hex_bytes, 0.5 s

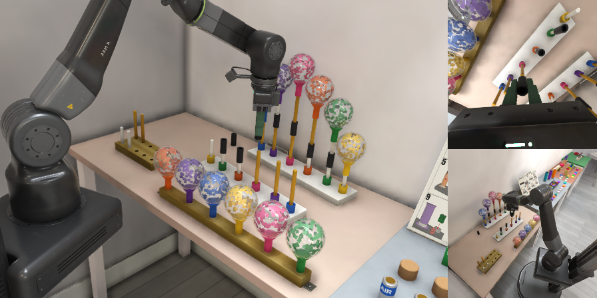R 116 446 1060, -1 100 0, 7 0 100, 18. Base. Camera 661, 2 43 90, 100 -4 0

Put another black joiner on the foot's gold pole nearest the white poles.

7C37F7827800800800FFF800800800
